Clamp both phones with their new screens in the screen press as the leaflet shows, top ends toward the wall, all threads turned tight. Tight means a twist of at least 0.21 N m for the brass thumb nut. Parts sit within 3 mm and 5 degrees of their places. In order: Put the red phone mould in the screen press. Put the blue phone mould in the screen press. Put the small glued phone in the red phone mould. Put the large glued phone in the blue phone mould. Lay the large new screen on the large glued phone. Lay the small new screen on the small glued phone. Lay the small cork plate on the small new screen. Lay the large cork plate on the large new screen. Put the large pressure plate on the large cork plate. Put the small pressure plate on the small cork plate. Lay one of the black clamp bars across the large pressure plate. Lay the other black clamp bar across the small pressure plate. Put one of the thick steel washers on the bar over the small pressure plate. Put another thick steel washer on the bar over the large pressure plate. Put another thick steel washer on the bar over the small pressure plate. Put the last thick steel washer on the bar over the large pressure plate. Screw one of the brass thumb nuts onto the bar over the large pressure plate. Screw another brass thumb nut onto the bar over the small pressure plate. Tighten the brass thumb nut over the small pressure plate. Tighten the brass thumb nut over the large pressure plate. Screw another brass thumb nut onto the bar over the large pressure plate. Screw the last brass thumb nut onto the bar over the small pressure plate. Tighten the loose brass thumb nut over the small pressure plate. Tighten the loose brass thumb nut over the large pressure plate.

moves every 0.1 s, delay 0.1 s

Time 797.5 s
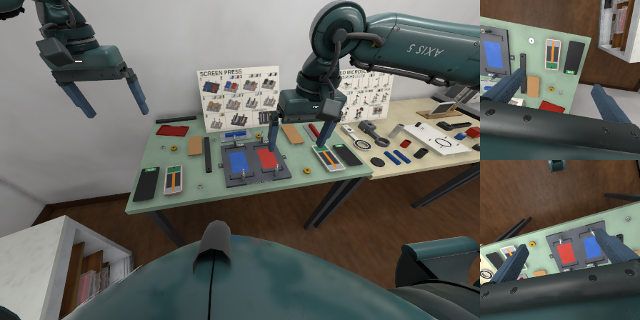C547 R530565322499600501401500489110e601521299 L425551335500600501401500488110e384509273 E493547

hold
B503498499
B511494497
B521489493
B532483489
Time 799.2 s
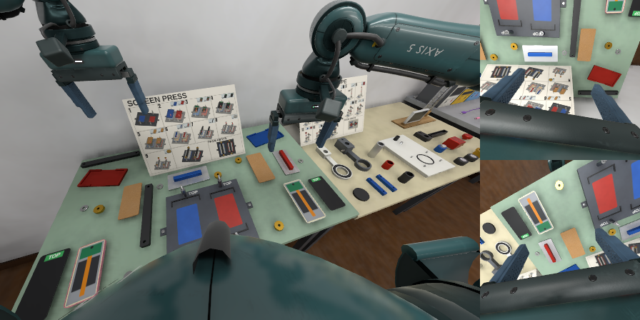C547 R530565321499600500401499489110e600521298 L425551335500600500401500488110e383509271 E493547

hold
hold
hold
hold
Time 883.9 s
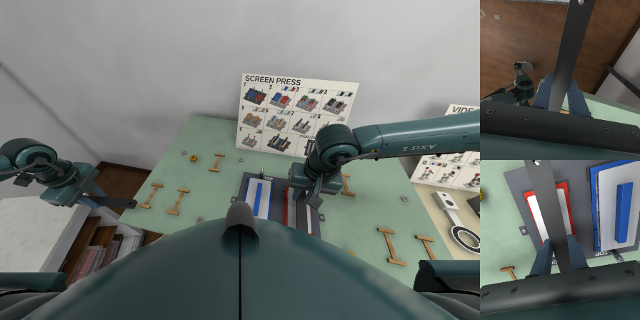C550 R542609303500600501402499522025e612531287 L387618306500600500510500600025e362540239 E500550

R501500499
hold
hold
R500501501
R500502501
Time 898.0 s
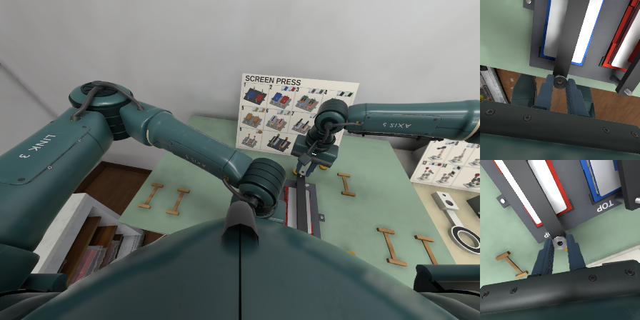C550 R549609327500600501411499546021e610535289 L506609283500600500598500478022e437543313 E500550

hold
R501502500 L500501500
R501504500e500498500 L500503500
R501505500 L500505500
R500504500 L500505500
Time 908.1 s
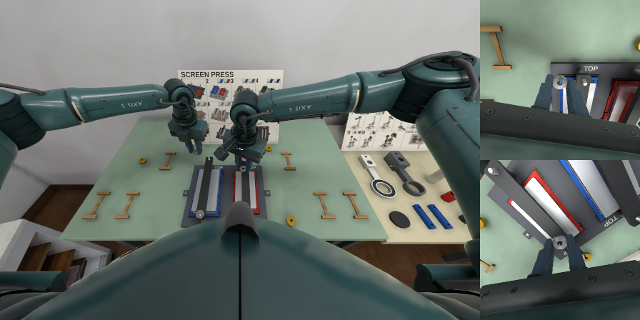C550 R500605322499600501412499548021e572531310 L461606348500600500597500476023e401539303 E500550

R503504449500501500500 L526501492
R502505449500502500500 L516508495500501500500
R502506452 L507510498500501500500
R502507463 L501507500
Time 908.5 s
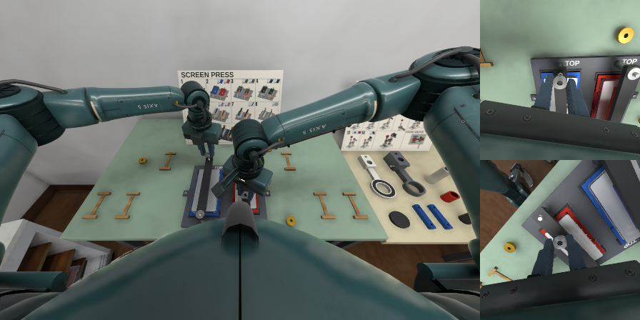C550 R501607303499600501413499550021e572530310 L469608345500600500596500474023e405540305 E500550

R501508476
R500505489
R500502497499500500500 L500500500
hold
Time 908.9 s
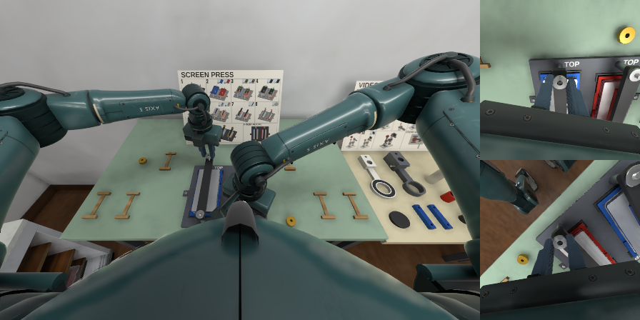C550 R501609294499600501413499550021e571532311 L469609345500600500596500473023e406541305 E500550

R500500500
hold
R500501500 L500501500
R500503501500501499500 L500503500
R499505501 L500505500
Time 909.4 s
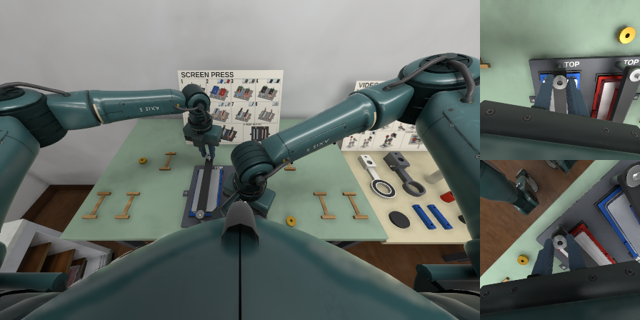C550 R501610294499600500414499550021e571532311 L469609345500600500596500473023e406541306 E500550

R499506500 L500505500
R500505500 L500505500
R501503500 L500504500
R500503500 L500503500
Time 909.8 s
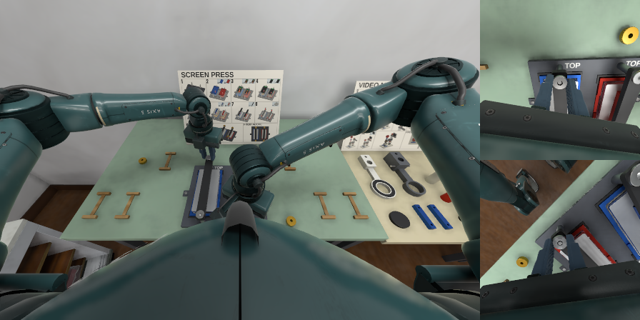C550 R501612294500600500414500551021e570533311 L469611345500600500596500473023e406542306 E500550

R500503500 L500503500
R500503501 L500503500
R500503500 L500503500
R500502500 L500502500
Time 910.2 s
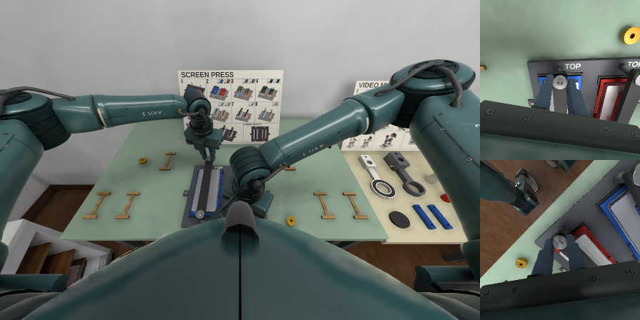C550 R501613294500600500414500551021e570534311 L469613345500600500596500473023e406543306 E500550

hold
hold
R500500500500500500513 L500500500500500500512
hold
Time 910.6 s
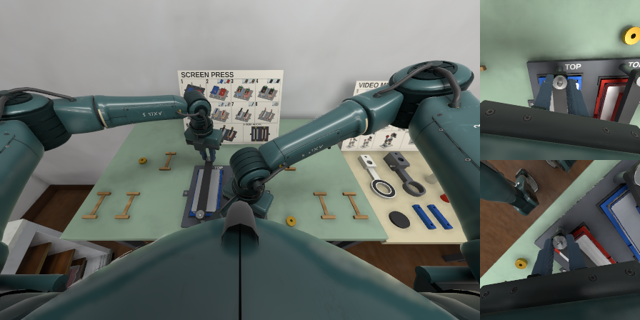C550 R501614294500600500414500551027e570535311 L469613345500600500596500473025e406543306 E500550

hold
hold
R500499500 L500499500
R500492500 L500493500
R503485500 L502485501
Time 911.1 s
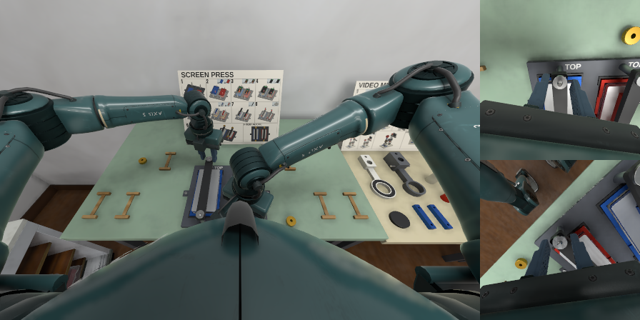C550 R501614294500600500414500551034e570534311 L469613345500600500596500473035e406543306 E500550

R515483500 L512482505
R528485500500500500505e530485490 L524485510500500501505
R539495501 L533499514e534497513
R543506501 L537513516500500500500e541506513
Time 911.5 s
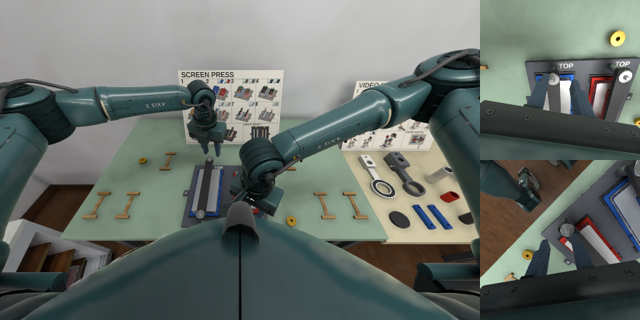C550 R509606294500600501414500551038e582528307 L476606348500600500596500473040e415540309 E500550

R545513501 L538520517
R544517500 L539521516
R541521499 L538521516
R535522500 L535520515
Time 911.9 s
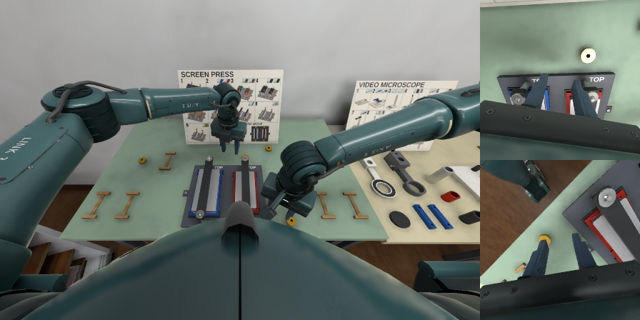C550 R526611294500600500414500551039e596531300 L490613354500600500596500473040e429544312 E500550

R523520500 L526516511
R511517500 L517510507
R504509501501500500500 L507505504
L502502502
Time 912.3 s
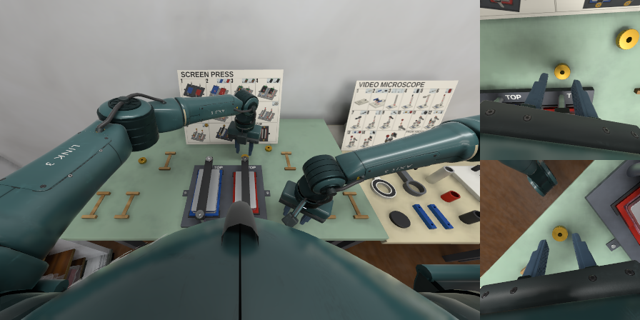C550 R537620294500600500414500551039e605535293 L502620359500600500596500473040e445549312 E500550

R500500500500500500500
hold
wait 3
L499500500
hold
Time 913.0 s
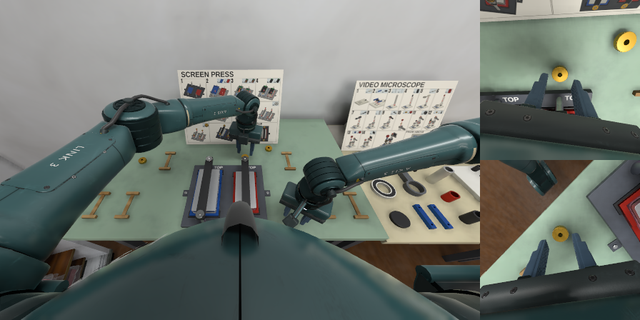C550 R537621294500600501414500551039e606536293 L502620360500600500596500473040e446550312 E500550

hold
hold
R499506500 L500505500
R499512500 L500511500
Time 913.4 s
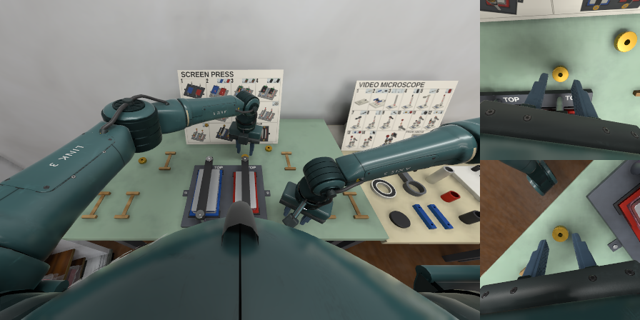C550 R537621294500600501414499551039e606536293 L502620360500600500596500473040e446550312 E500550

R500517500e495507505 L500518500
R500519500 L501520500
R500516500 L500516500
R500511499 L500510500
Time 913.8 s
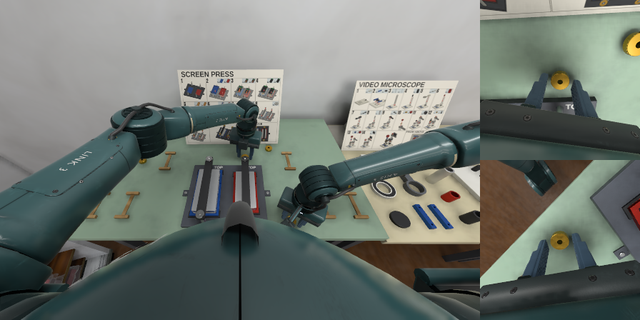C550 R537628294500600501414500551039e604539294 L502628360500600500596500473040e448553311 E500550

L500504500
R500501500
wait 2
R500500500500500500484 L500500500500500500484
hold
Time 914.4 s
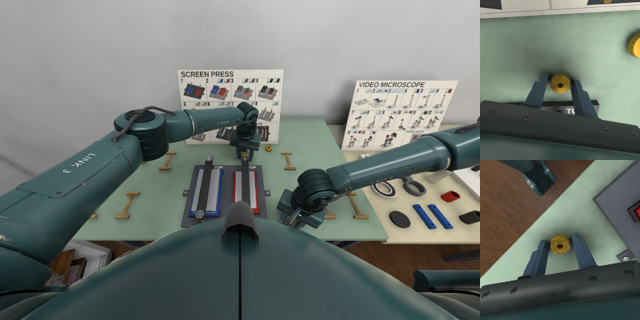C550 R537630294500600501414500551039e603541295 L502629360500600500596500473040e448555311 E500550

hold
hold
hold
L500500500500500500493
R500495500500500500495 L500495500500499500504
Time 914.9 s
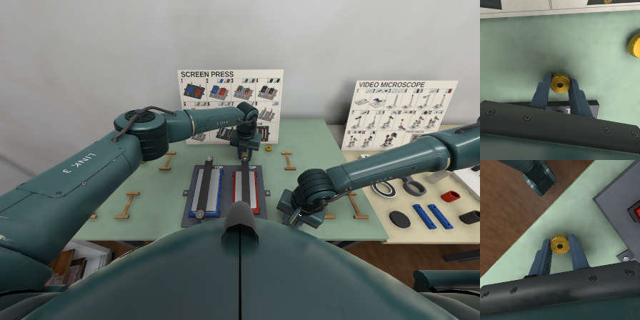C550 R537630294500600501414500551027e603541295 L502629360500600500596500473029e448555311 E500550

R500487500 L499486500
R498474500500498500500 L492475497500493500500
R494461500500496500500 L480466492500483500500
R485457500500491500500 L470465487500474500500
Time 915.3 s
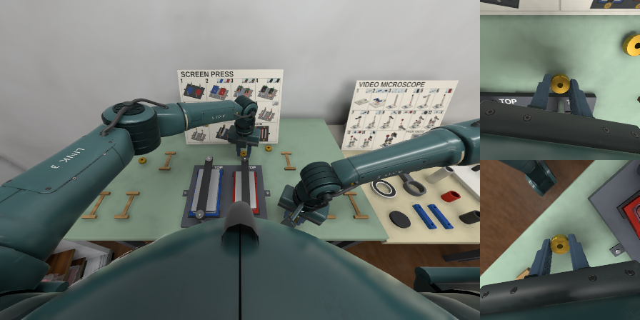C550 R536622294500600501413499549027e604538294 L500622359500600501598500481029e445552312 E500550

R473460500500483500500 L464469484500468500500
R462471499500476499500e462479525 L462474483499466500500
R453484499500471500500e451486529 L460477483499465500500
R450494499500469500500e447495527 L461482483499465500500
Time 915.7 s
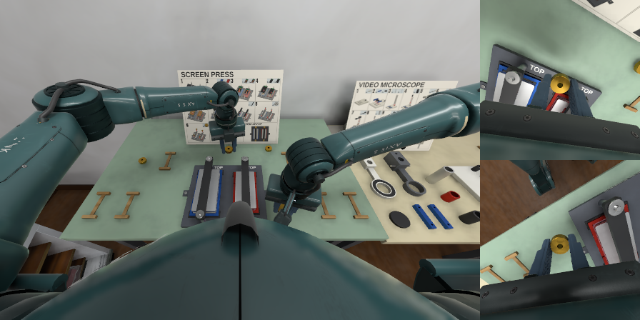C550 R521607294500600501401500517027e590527303 L482608351500600501594500534029e420541311 E500550

R450500499500468500500e447501523 L462487483500465500500
R458503499500473501500e455503515 L469496486499472500500
R470506499500482501500 L480507492499482500500
R484505500500490501500 L491512496499491501500
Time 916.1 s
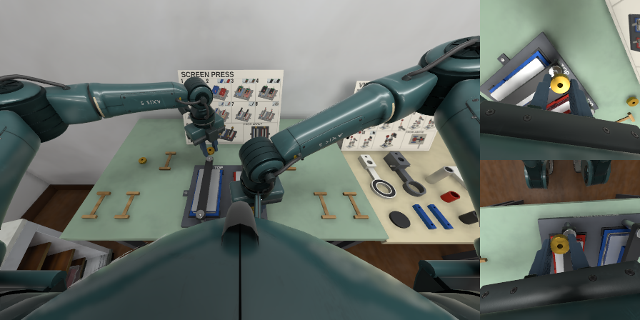C550 R504607294500600501402500480027e574527310 L470605346501600501574499567029e408539306 E500550

R494502501
hold
R500500500500500500500
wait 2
R501502500 L500501500
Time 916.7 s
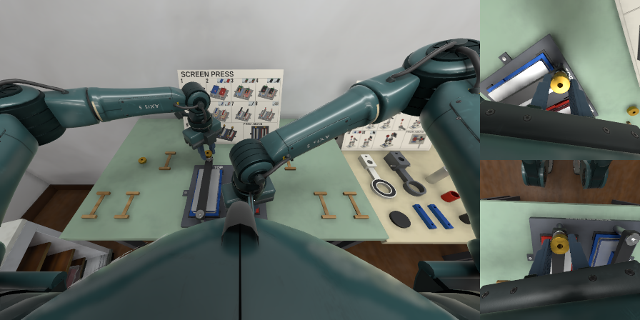C550 R501608294499600501403500475027e569528311 L469608345500600500571500570029e406540306 E500550

R501503500 L500503500
R500504500 L500504500501500500500
R500503500 L500503500
R500503500 L500503500
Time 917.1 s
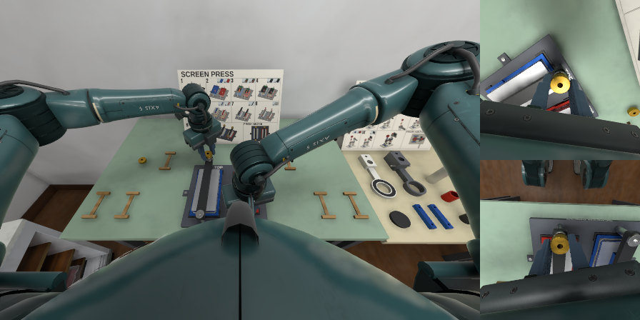C550 R501610294500600501403500475027e569529311 L469609345500600501571499570029e406541306 E500550

hold
R500501500 L500501500
hold
hold
R500500500500522500492 L500500500500522500490
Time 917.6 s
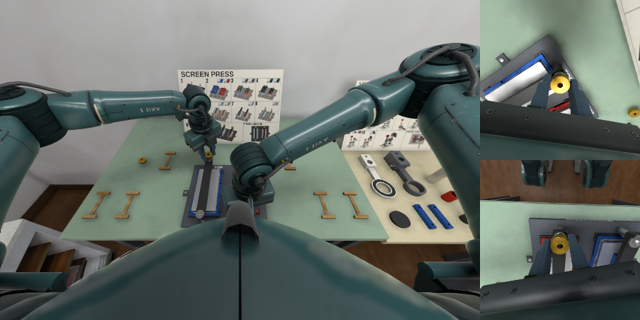C550 R501610294500600501403500475027e569529311 L469610345500600501571499570029e406541306 E500550

R500500500500544500500 L500500500500544500500
R500500500500553500500 L500500500500552500500
R500500500500554500500 L500500500500553500500e500497500
R500500500500553500500 L500500500500553500500
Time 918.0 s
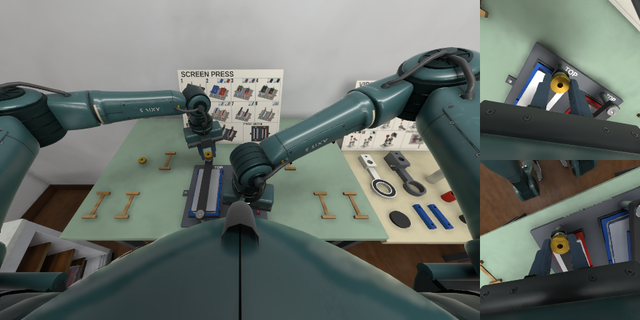C550 R501610294500600501403500526027e570531311 L469610345500600501597500526029e406541305 E500550

R500500500500554501500e503502500 L500500500500554500500
R500500500500554501500 L501500500500554500500
R500500500500554500500 L501500500500553501500
R500500499500554500500 L501500500500553501500
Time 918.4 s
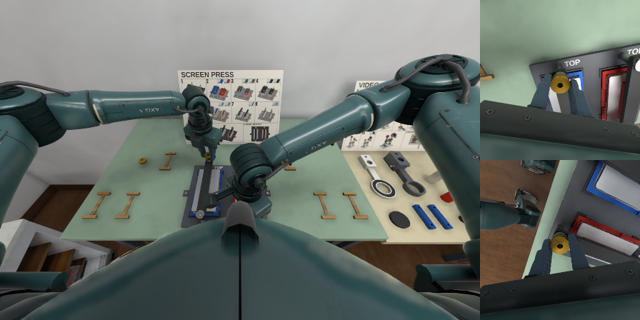C550 R501611294500600501451499587027e570533311 L469610345500600501587500450029e406541305 E500550

R500500499500554501500e503503500 L501500500500554500500
R500500499500554501500 L501500500500554500500
R500500499500553500500 L501500500500553500500
R500500499499553500500 L501500500500553500500
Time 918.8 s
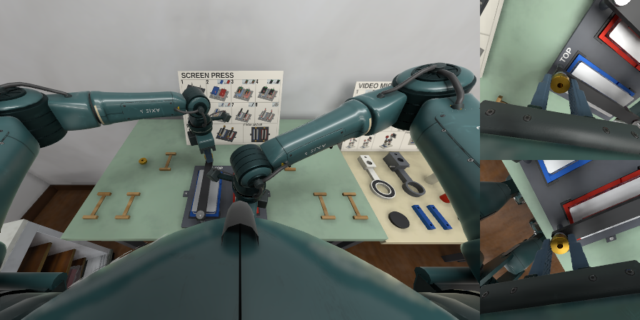C550 R501612294500600501529499596027e571536311 L468611345500600501525501403029e406541305 E500550

R500500499500553501500e502507499 L501500499500553500500
R500500499500554500500 L501500499500554500500e501497501
R500500499499554500500 L501500499500553500500
R500500499500554501500 L501500499500554500500
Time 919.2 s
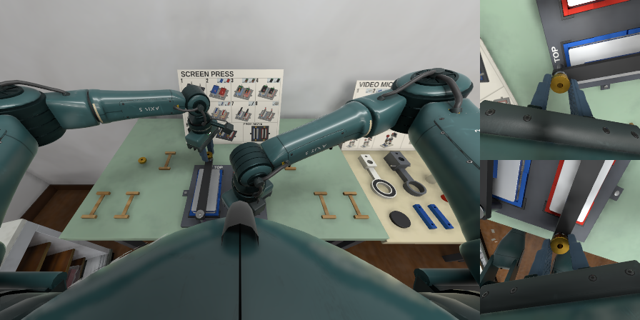C550 R501610294500600501589499547027e572537311 L468609345500600501449501414029e406540305 E500550

R500500499500553501500e501505499 L501500499500553500500
R500500499499554501500 L501500499500554501500
R500500499499554501500 L501500499500553500500
R500500499500554501500e502507499 L501500498500554500500
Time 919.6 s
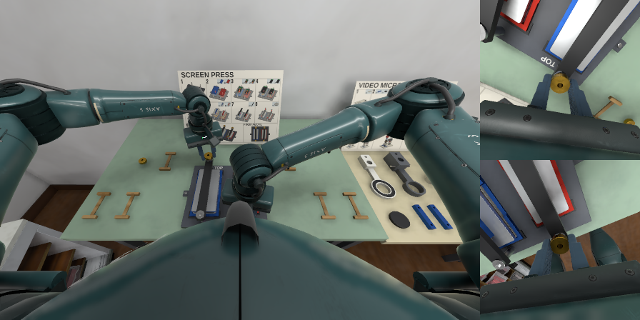C550 R501611294500600501591500459027e573542310 L469611346500600501401500487029e406540306 E500550

R500501499500550501510 L500500498500553501500
R499501499500530501509 L500500498500553500500
R499500499500505500500 L500500498499549501510
R500500499500477500500 L500500499500531501507
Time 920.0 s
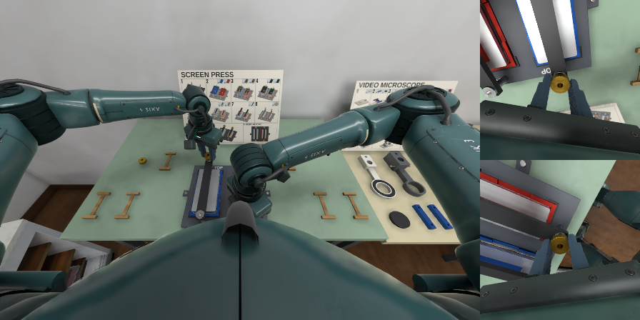C550 R501611294500600501556501417027e573544310 L469610346501600501415500552029e406540305 E500550

R500500499500455501500 L500500500500505500500
R500500500500446500500e499491501 L499500500500477500500
R500500500500445500500 L500500500500456500500
R499500501500445500500 L500500500500447500500
